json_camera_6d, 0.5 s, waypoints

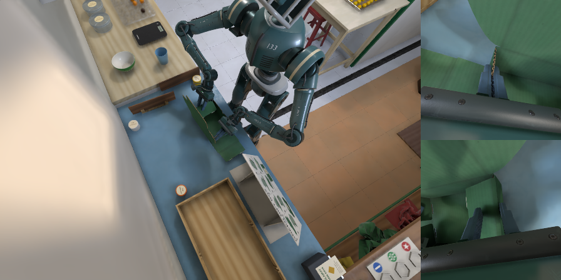R -58 -204 1216, -29 70 65, -61 -66 44, 32. L 36 -15 1170, -66 67 33, -60 -74 30, 2. Base. Camera 1129, 0 -37 -93
{"right": {"position": [-0.058, -0.204, 1.216], "rotation": [-0.739, 0.272, -0.617, -0.610, -0.658, 0.441], "gripper": 0.032}, "left": {"position": [0.036, -0.015, 1.170], "rotation": [-0.446, -0.007, -0.895, -0.599, -0.741, 0.304], "gripper": 0.002}, "base": [0.000, 0.000, 0.000]}

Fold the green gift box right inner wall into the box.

{"right": {"position": [-0.059, -0.203, 1.217], "rotation": [-0.739, 0.272, -0.617, -0.609, -0.661, 0.438], "gripper": 0.032}, "left": {"position": [0.037, -0.012, 1.180], "rotation": [-0.399, -0.051, -0.915, -0.599, -0.741, 0.303], "gripper": 0.000}, "base": [0.000, 0.000, 0.000]}
